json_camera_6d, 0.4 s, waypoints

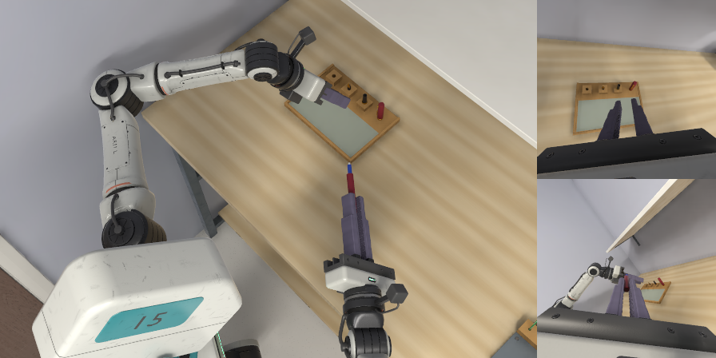R 151 43 1264, -4 -89 46, 76 27 59, 12. L 150 -173 1524, 63 19 75, 61 47 -63, 23. Camera 1404, -8 -46 -89
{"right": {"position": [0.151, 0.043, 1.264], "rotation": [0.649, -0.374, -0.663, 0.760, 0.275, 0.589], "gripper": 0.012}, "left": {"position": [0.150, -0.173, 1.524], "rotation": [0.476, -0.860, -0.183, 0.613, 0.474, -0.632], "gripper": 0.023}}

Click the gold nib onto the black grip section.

{"right": {"position": [0.151, 0.043, 1.264], "rotation": [0.650, -0.378, -0.660, 0.759, 0.272, 0.592], "gripper": 0.000}, "left": {"position": [0.160, -0.210, 1.589], "rotation": [0.468, -0.776, -0.422, 0.664, 0.625, -0.411], "gripper": 0.023}}
